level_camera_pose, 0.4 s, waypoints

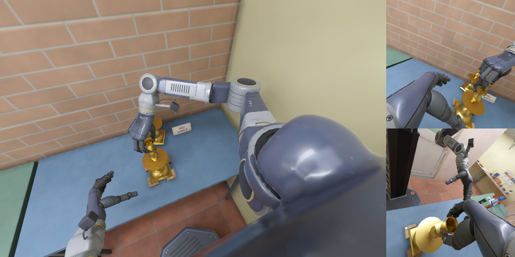R -176 509 337, 0 100 0, -45 -1 -89, 38, tips 15 20 124, 24 73 125, 7 73 125, -10 40 66, -21 38 60. L -243 521 182, 43 55 72, 84 6 -54, 96, tips 15 12 123, 21 -106 124, 4 -106 125, -13 -107 122, -28 -104 102. Base. Camera 762, 0 77 64, 100 0 0
R456627334500600500455499411038t500500500i500500500m500500500r500500500l500500500 L439630296543555572584506446096t500500500i500500500m500500500r500500500l500500500 B500500500

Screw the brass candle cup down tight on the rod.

R456627334500600500431500428015t501514497i500493499m500493498r500500497l500501497
